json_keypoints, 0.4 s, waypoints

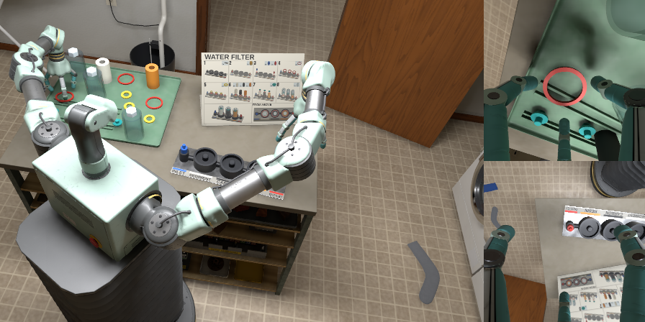R 599 -283 320, 0 0 -100, 0 100 0, 142, tips 0 -82 147, 71 41 147, -71 41 147. L 377 699 46, -14 -8 -99, 99 1 -14, 83, tips 0 50 147, 43 -25 147, -43 -25 147. Base. Camera -329 -617 1321, 55 32 -78, 60 -80 9
{"right": {"points": [599.1, -282.7, 440.2, 599.1, -363.8, 320.2, 599.5, -201.7, 320.2], "thumb": [0.0, -81.8, 146.7], "index": [70.7, 40.8, 146.7], "middle": [-70.7, 40.8, 146.7]}, "left": {"points": [393.4, 708.6, 164.5, 428.1, 699.8, 38.8, 325.7, 698.8, 53.1], "thumb": [0.0, 49.7, 146.7], "index": [42.9, -24.8, 146.5], "middle": [-43.1, -25.0, 146.6]}, "base": [0.0, 0.0, 0.000]}

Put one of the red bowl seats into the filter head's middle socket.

{"right": {"points": [599.6, -282.7, 440.3, 599.1, -363.8, 320.3, 599.3, -201.7, 320.2]}, "left": {"points": [393.4, 708.3, 148.4, 427.8, 699.4, 22.8, 326.1, 698.5, 37.0], "thumb": [0.0, 49.2, 146.5], "index": [43.2, -24.5, 146.5], "middle": [-43.2, -25.1, 146.7]}, "base": [0.0, 0.1, 0.000]}
